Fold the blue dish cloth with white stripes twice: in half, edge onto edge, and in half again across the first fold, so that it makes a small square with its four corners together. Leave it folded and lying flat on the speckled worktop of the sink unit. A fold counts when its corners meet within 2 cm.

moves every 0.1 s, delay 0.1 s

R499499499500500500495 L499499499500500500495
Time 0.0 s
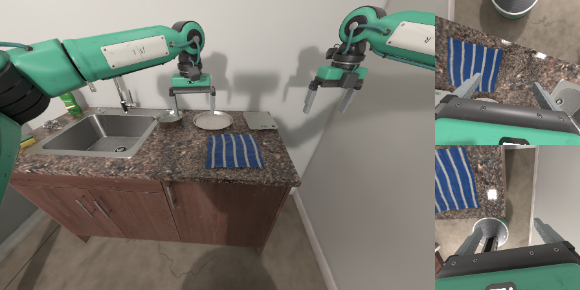C538 R583552365499600500600501508110e634514286 L480558369500600500400500493110e407517311

R496501501500503500500 L500501500500497500500
R490504504499508501489 L502504503499493499493
R483508508498513501500 L505508506499488498500
R479512511498517501492 L506511508498484498492
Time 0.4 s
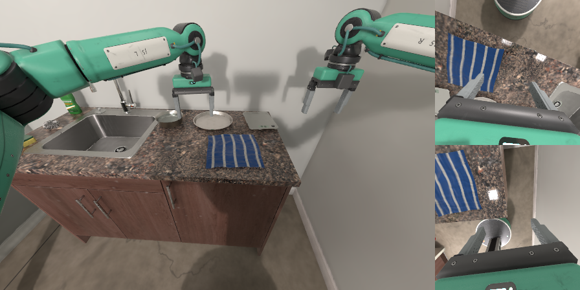C538 R580554367498600499600502497098e631514289 L481560371502600499401501483098e408518312

R477515513498519502500 L507513509498482498500
R476516513498519502493 L508515509498481497492
R476517512498519502500e483499518 L508516509498481497500
R476518512498520502492e483499517 L507516509498481497493
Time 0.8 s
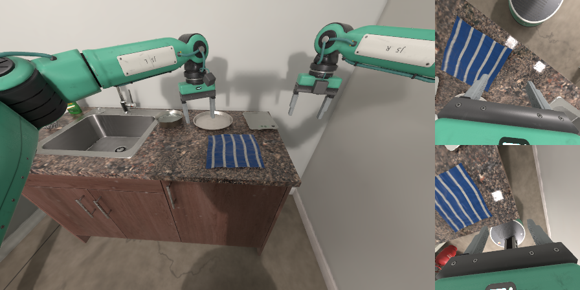C538 R570562372495600496595504470083e625513296 L485566375506600496410504457082e412522315

R477519512498520503500e484501517 L507517509498482498500
R478520512498520503492 L507518508498482498492
R479521512498520502500 L507518508499482497500
R478521511498519502493 L507519508499482497492
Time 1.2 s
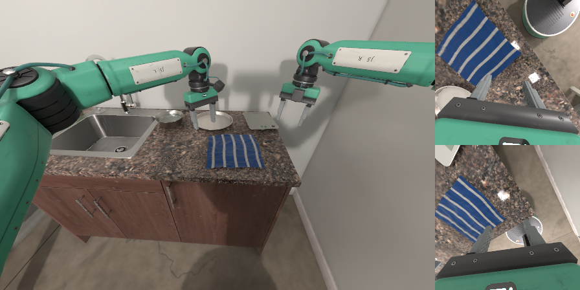C538 R561571378490599495582505443067e619514302 L488574379510599496425505434067e414526317

R478521511498519502500 L506519508498482497500
R479522511498520502492 L507519508498481498493
R480523510498520502500 L507520507498481498500
R481523510498519502500e484506514 L507521507498481497500e507510504
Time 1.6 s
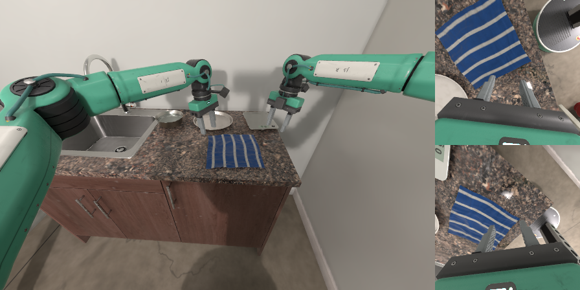C538 R552581383486599494562505422052e614517308 L491583383515599496445505417052e417531319

R482523510498519502500 L505520507498481497500
R481522509498520502500 L504520507498482498500
R482523509498520502500e492519514 L505520506498482498500
R484523509498520502500e493521514 L506520506498482497497
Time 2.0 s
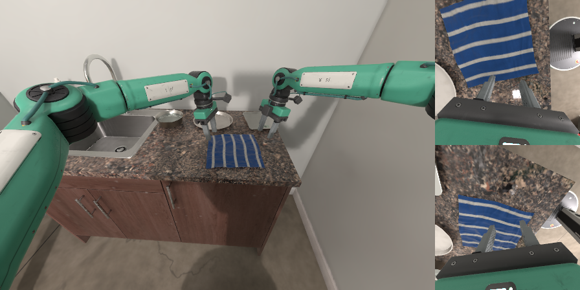C538 R545591387481598495537503407052e609521313 L494591386519598497470503405052e419534320

R486523508498519503500e492516512 L505520505498482497500
R485522507499519503500 L504520505498482498500
R486519506499517502500 L503517504499483498500
R490515504499514501500 L503513503499487498500
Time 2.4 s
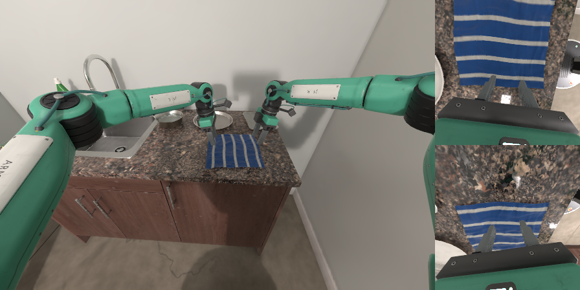C538 R539600391477597498511501401052e606525317 L496600389523597499496501400049e419538321

R494509502499509501500 L501508501500492499500
L500502499500496499500
L499499498
L499498499500500500500
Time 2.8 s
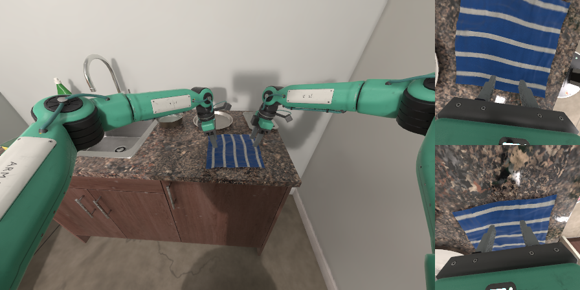C538 R538603392476597499503500400052e605526318 L497602389524597501503500400049e419539321

L499499499
hold
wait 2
R499498498 L498498498
hold
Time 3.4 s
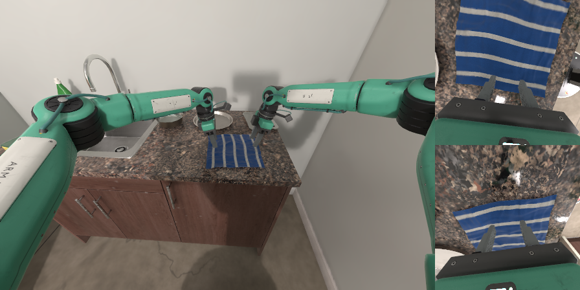C538 R538603392476597499503500400052e605526318 L497602390524597501503500400049e419539321

R499498498 L499498498
hold
hold
R497505500 L499505500
R496511501 L500511502
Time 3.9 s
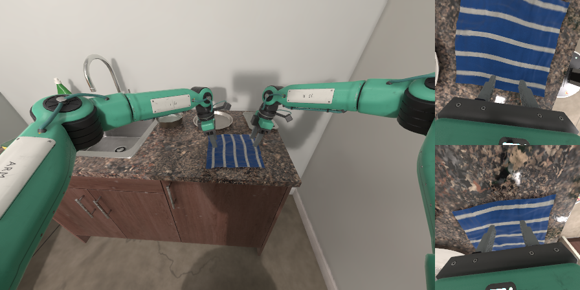C538 R538603391476597499503500400052e605527318 L496602389524597501503500400049e419539321

R496516501 L500515503
R497517501 L500517502
R498517500500501500500 L499518499
R499516499 L499516498
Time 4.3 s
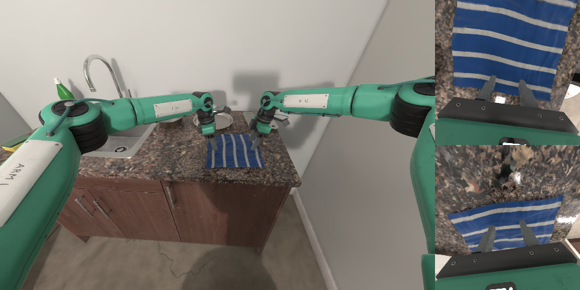C538 R536610392476597499503500400052e604530320 L497609391524597500503500400049e420544322

R500512498 L499512499
R499508498 L500508499
R499504499
R499501499500500499497 L499502498
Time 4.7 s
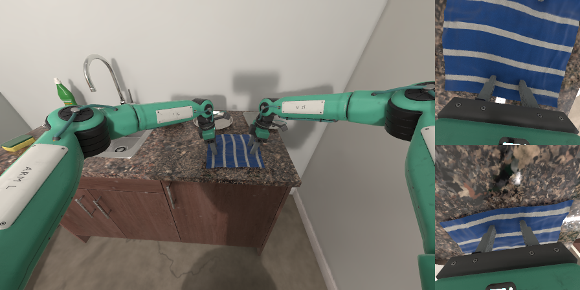C538 R536615392476597499502500400052e604532321 L497614391524597501503500400049e420546323

hold
hold
hold
hold
R500502499500500500490 L499502499500501500490
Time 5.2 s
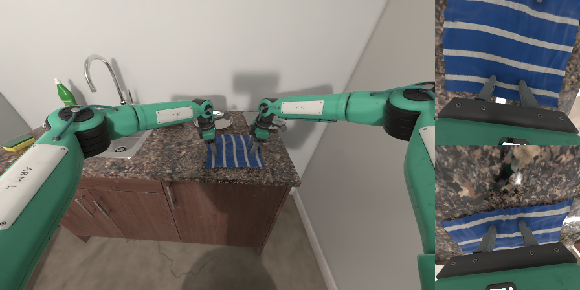C538 R536615393476597500502500400049e603532321 L497614391524597501503500400049e420546323

R500502500500500500490 L499502500500501500490
R500502500500500500490 L499503501500500500490
R499503501499500500490 L499503501500500500490
R499503501499499500490 L499503501500500500490
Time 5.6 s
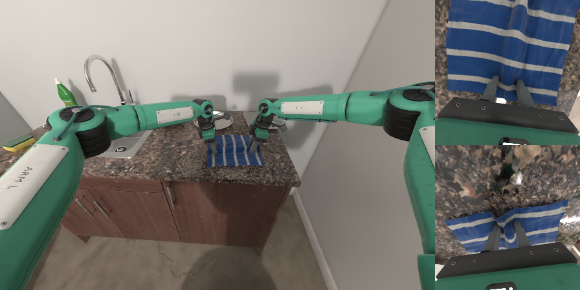C537 R536615393476597500502501400029e603533322 L497614392524597501503501400030e420546323

R499503501500499500490 L499503501499500500490
R500503500500500500490 L499503501499500500490
R500502500500500500491 L500503501500500500490
R500502501499500500495 L500502501500500500491
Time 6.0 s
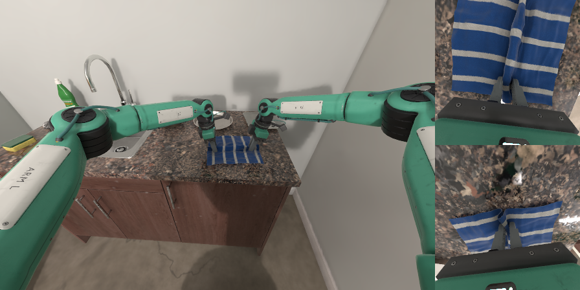C537 R536615394476597500503500400009e603533322 L496614392524597501502500400010e421547323

R500502501500500500495 L500502500500500500495
R500502501 L499502501500500500495
R500501501 L499501501500500500495
R500498501 L499499501
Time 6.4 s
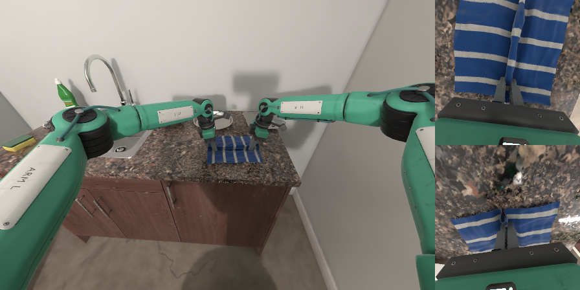C538 R536615394476597500503500400002e603533322 L497614393524597501502500400009e421547324

R500496501 L500496500
hold
hold
hold
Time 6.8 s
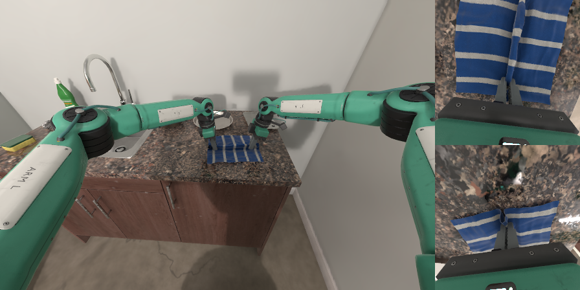C538 R536614395476597499503500400002e603533321 L497613393524597500502500400006e422546323

hold
hold
L499499499
L499499499
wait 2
R499492499501500500500e496495500 L499493499502500500500
R499485500504500500500 L499485500504500500500
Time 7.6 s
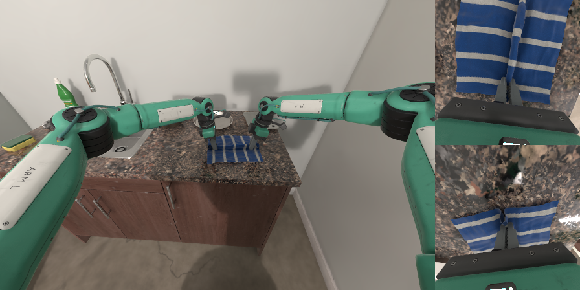C538 R536614394476597500503500400002e603532321 L497613393524597501502500400006e421546323

R499476503506500500500 L498475503506500500500
R499470506508500500500 L499470507508500500500
R499466513509500500500 L499467514509500500500
R499465519510500500500 L499466519510500500500e507484498
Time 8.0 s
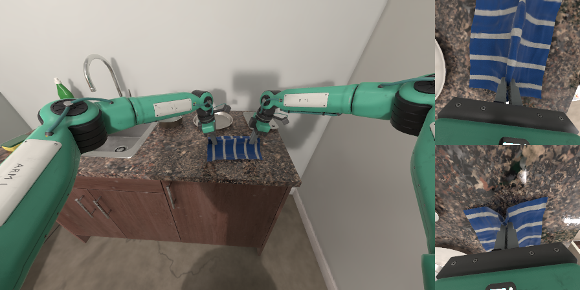C538 R536604397476597509503510401002e604526318 L497602396524597510502510400006e420539322

R499467525510500500500 L498467525511500501500
R499471528510500500500 L498471527510500501500
R499479525508500500500 L499478525508500500500
R499486517506500500500 L499486518506500500500
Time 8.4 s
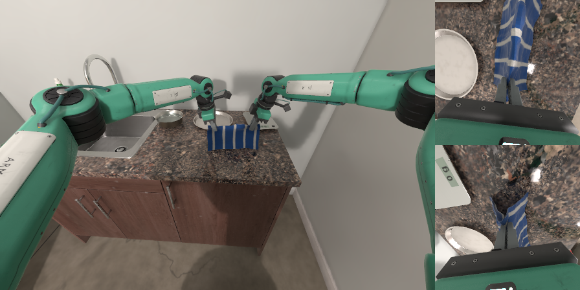C538 R536591408475594522503523403002e601523319 L496590406523594523502523403006e424534321

R499495501 L499495501504500500500
R500502485503500500500 L499502485503500500500
R500507472506501500500 L499506472505500500500
R500508466510501500500e527495482 L499508465509500500500
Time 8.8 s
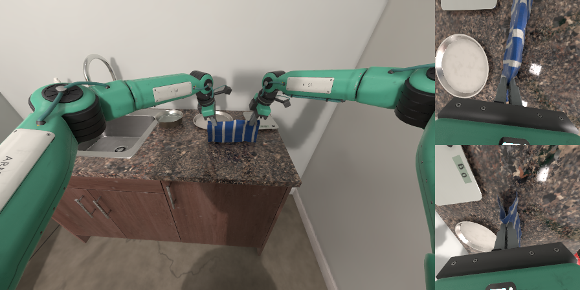C538 R536590407475593527503529404002e606521315 L496589405523593529502529404006e419531319

R500510463512500500500e529500482 L500510462512500500500
R500512463512499500500e530508484 L500512463512500500500
R500515465511500500500e529517487 L500514465511500500500
R500518467511500500500e525519489 L500517466510500500500e491486491
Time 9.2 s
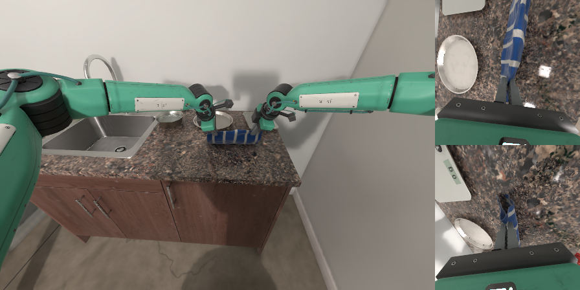C538 R537595392475587542503544410002e619523308 L497594391523587544502545411005e409523315

R500519468511500500500e523523490 L501520466509500500500e495489494
R500521468510500500500e521524492 L500521467509500500500e497494497
R500523471509500500500 L500523470509500500500
R500524474509500500500 L500524473509500500500
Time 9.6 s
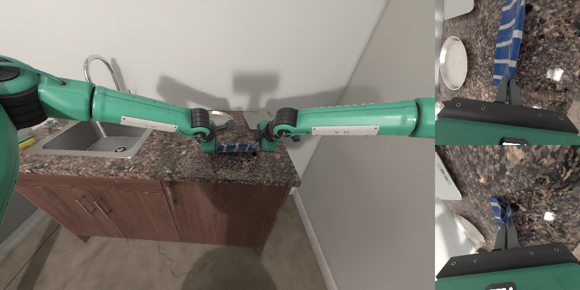C538 R537604379475580554502557418002e628532304 L497602378523580556502557418005e406520313

R499521479507500500500 L499522479507500500500
R499516486505500500500 L500516485505500500500
R499508493 L500508492
R499502496501500500500
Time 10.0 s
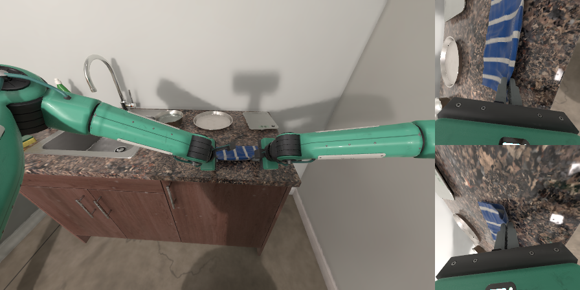C538 R537612372474575561502564423002e631538303 L497611370522574563502564423005e406525314

L499499499
hold
R500499500500500500512 L499499499500500500510
R500497499 L499497499500500500509
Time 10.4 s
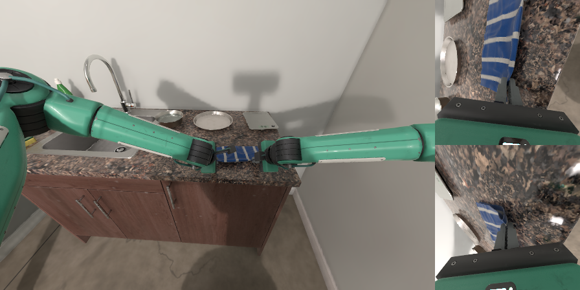C538 R537612371474574562502564423002e631538303 L497611370522575563502564423005e406525314

R499495497500500500514 L499495497500500500510
R499493493 L499493493
R499491489500500500504 L499491489500500500512e501493497
R500487484e503492494 L500486484e499489495
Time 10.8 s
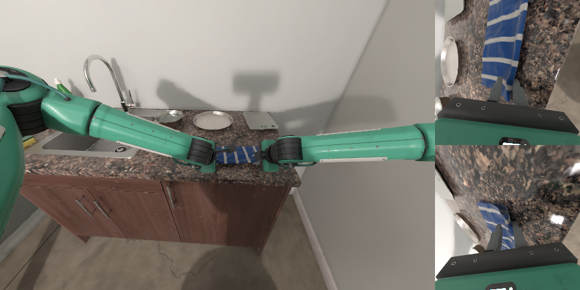C538 R537611370474575562502564423026e633538301 L497609368522575563502564423026e406523313

R499484481500501500503 L500483482500501499500e495488493
R498485485497507501500 L496483485495502495500
R497489492494513502503 L492485491490504490500
R495492498492516503500 L485486498487506487500
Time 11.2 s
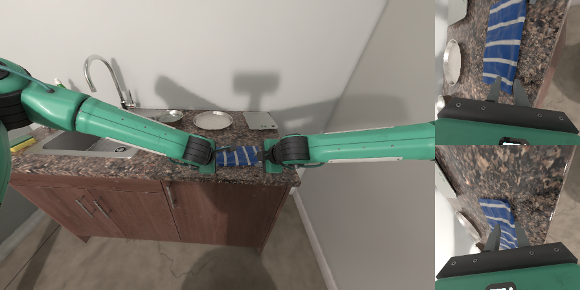C537 R537605364477576561496562422032e632534301 L496603363527576559503560420026e399519309

R494493500492517504504 L479485504486507487500
R494493501492518504500 L472483508487506487500
R493493502492518504503e480490515 L467484512487506487500
R491494504492517503500e478489516 L461486515487506487500
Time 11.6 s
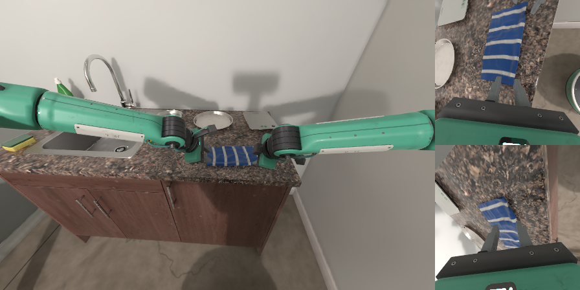C538 R535602364488582556472551419039e626530305 L487597365546579541505543410026e382523301

R489495506493517503504e478492516 L458488518488505489500
R489497507492517504500e477495516 L457489519490505490500
R490497507492517504503 L459489519491505491500
R490497508492517504500 L465491516493504492500
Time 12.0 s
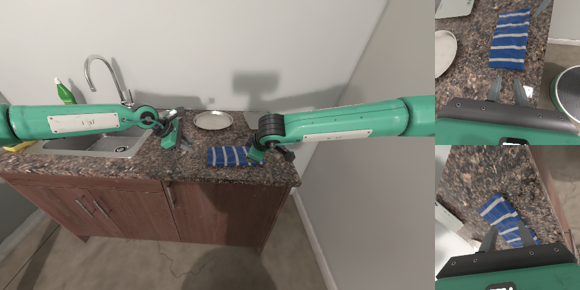C538 R531601367496588548450539423046e617527311 L470592373561576524504527404026e368539295

R488498509493517504504 L475494512495503495500
R488499509493517504500 L487496506
R489499509492517503503 L496498501
R490500509492517503500 L501499499500500500500
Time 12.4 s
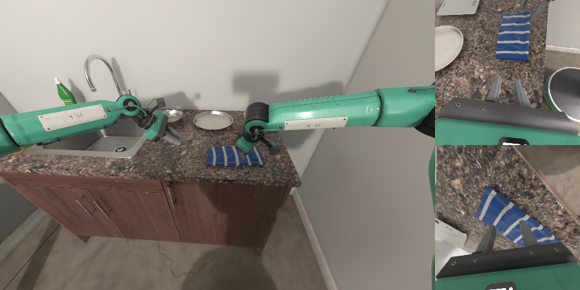C538 R526601371502593537430528434053e609527317 L461590377566573517502521402026e366543294

R489500510492517504500 L501499499
R489500510493517504500
R489501509493517504500
R490502508492517504500
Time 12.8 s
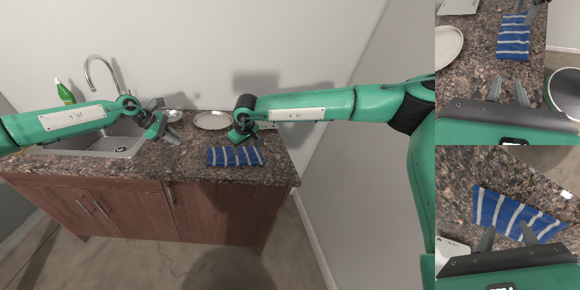C538 R521601376505597525414517451054e600529322 L461590377566573517502521402026e366543294

R492503508492517504503e482505509
R493504507492518504500
R494504506493517504500
R495504504493517504500
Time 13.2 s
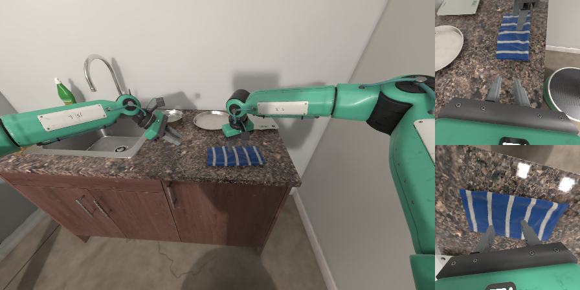C538 R517603379504599512404507473057e594531325 L461590377566573517502521402026e366543294

R497504502493517503500
R498504501494514503500
R499503500495510502500
hold
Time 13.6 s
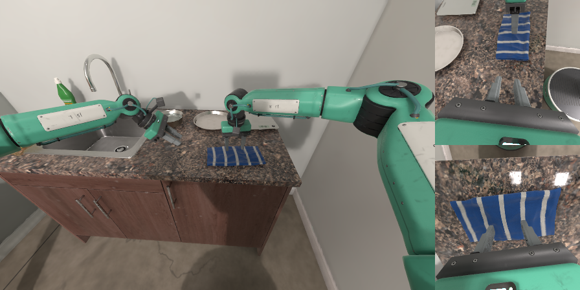C538 R516605380501600502400501494057e591534326 L461590377566573517502521402026e366543294

R501500499499502501500
hold
hold
hold
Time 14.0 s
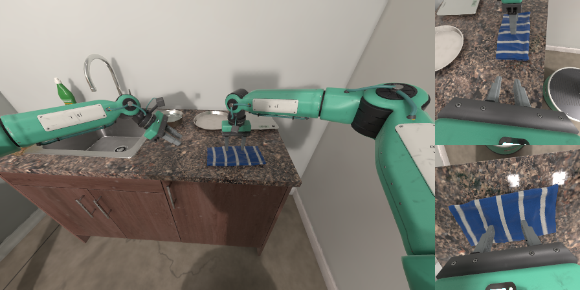C538 R516605380500600499400500498057e592534327 L461590377566573517502521402026e366543294

L501499499
R501500499 L502499499
R502500499
L502499499
hold
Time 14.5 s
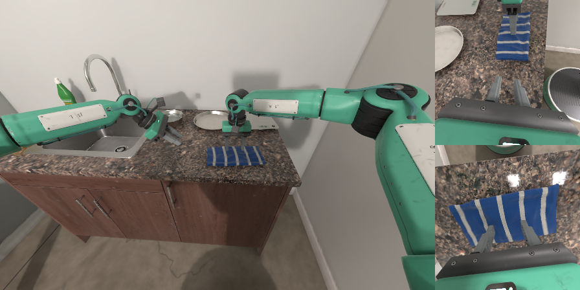C538 R516605381500600500400500498057e592535327 L461590377566573517502521402026e366543294

hold
R500506499
R500514499501499500500
R500520499
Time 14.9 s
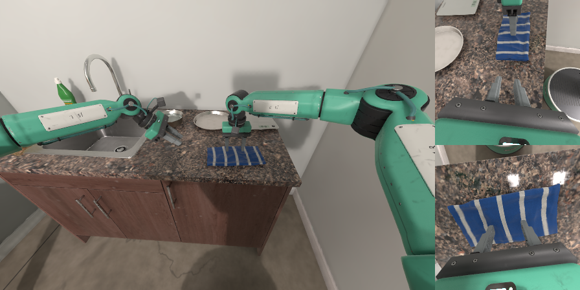C538 R516608380500600500400500497057e592536327 L461590377566573517502521402026e367543295

R501520499500499500500
R501517498
R500511499
R500504499 L500499499
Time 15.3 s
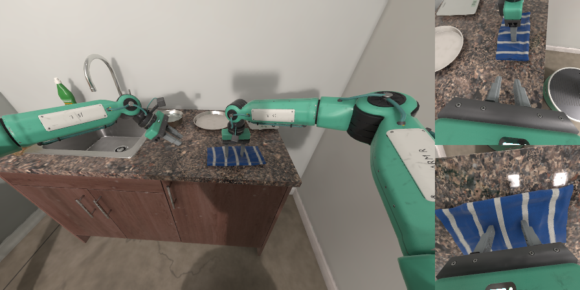C538 R516615380500600500400500496056e591539328 L461590377566573517502521402026e367543294

hold
R501502499
hold
R501502499500500499490
R500503499
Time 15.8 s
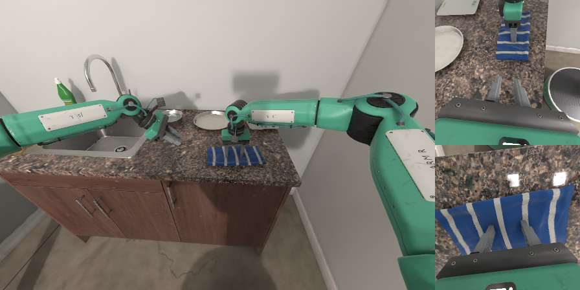C538 R516615381500600500400500496056e592540328 L461590377566573517502521402026e367543295

R500503499500500499490
R500503499500500500490
R500504499500500500490
R500503499500500499490
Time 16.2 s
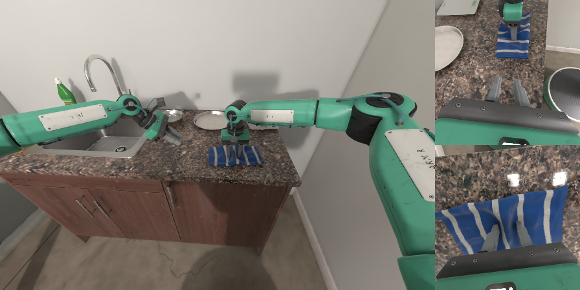C538 R515615381499600500400499496033e591540328 L461590377566573517502521402026e367543295

R500503499500500499490
R500503499500500499490
R500503499500500499490
R500503498500500499492
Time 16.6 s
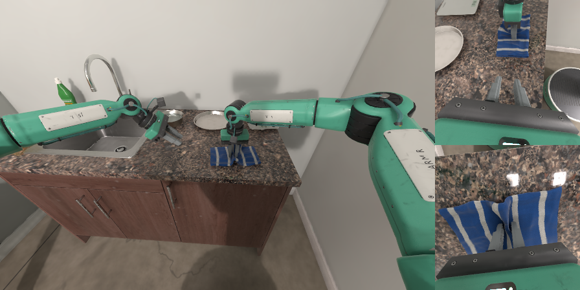C538 R514615381500600500400500496014e590540328 L461590377566573517502521402026e367543295

R500503498500500500493
R499502498
hold
R499499499
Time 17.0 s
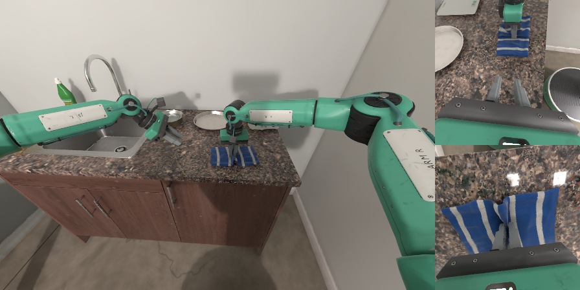C538 R514615381500600500400500496008e590540328 L461590377566573517502521402026e366543295

R499496499
L501499499
R500497498
hold
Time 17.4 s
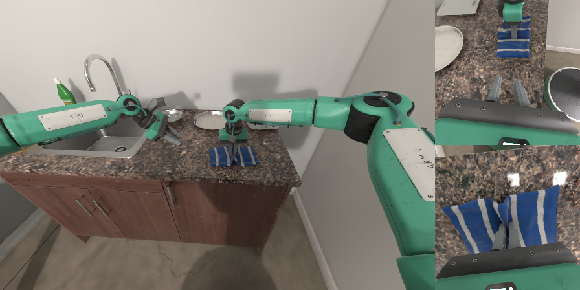C538 R514614380500600500400500496007e590539328 L461590377566573517502521402026e367543294

hold
R500502499
R501505500500500500505
R501505499
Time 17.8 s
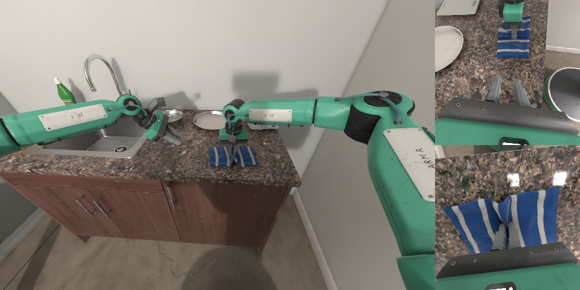C538 R513615380500600500400500496007e590540328 L461590377566573517502521402026e367543295

R502502499500500500511
R503502499
hold
R503502499
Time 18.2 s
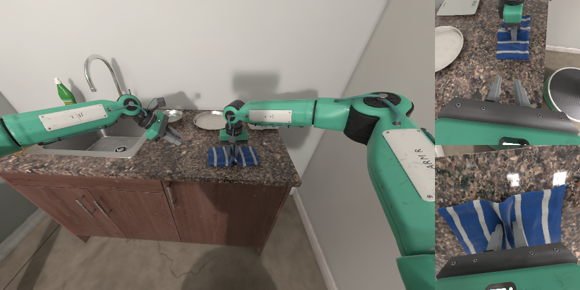C538 R514615381500600500400500496022e590540328 L461590377566573517502521402026e367543295

R503502499500500499490
hold
R501502499500500500490
R500502499500500500494
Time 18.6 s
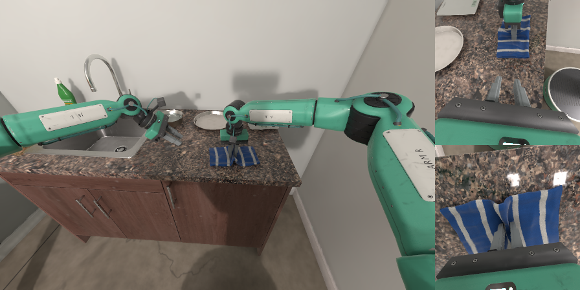C538 R514615381500600500400500496011e590540328 L461590377566573517502521402026e367543295

R500502499500500500495
R500501499 L500499499
R499501499
R499498499
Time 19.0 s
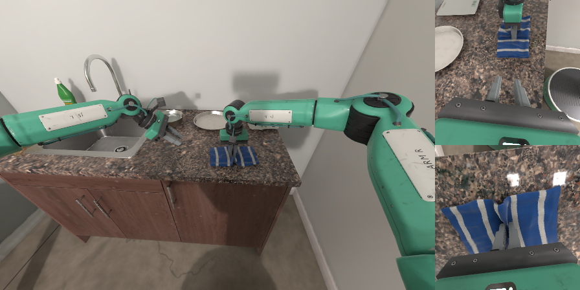C538 R514615381500600500400500496007e590540329 L461590377566573517502521402026e367543295

R500496498
hold
hold
hold
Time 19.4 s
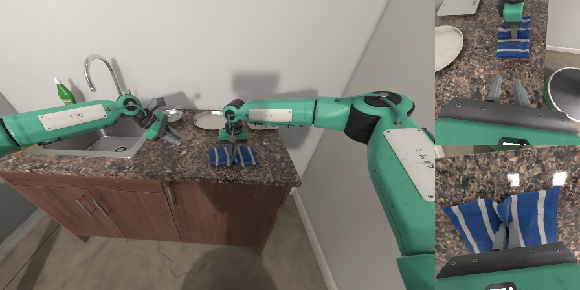C538 R514614380500600500400500496007e590539328 L461590377566573517502521402026e367543294

hold
R501498499500500500510
hold
R502498499
hold
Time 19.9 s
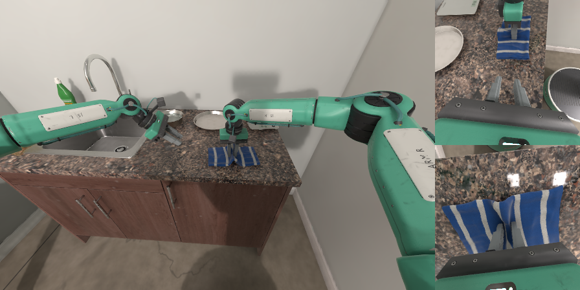C538 R514614380500600500400500496017e590539328 L461590377566573517502521402026e367543294

R502500499
R502503499
R502505499
R501505499500500500493
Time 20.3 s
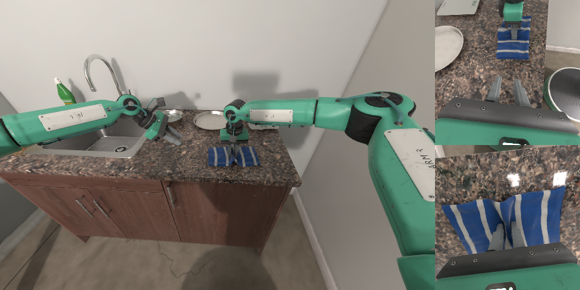C538 R514615380500600500400500496017e591540328 L461590377566573517502521402026e367543294

R500503499
R500503499500500499496
R500503499
R499503499
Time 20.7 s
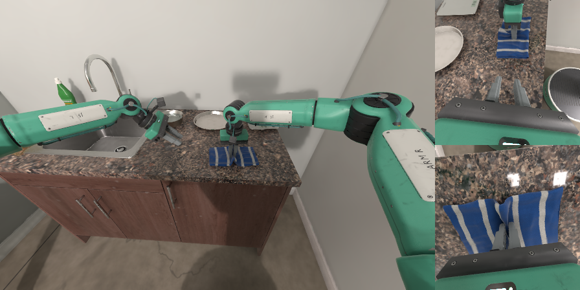C538 R514615381501600500400501496007e590540329 L461590377566573517502521402026e367543295

hold
R499503499
R498502499
hold
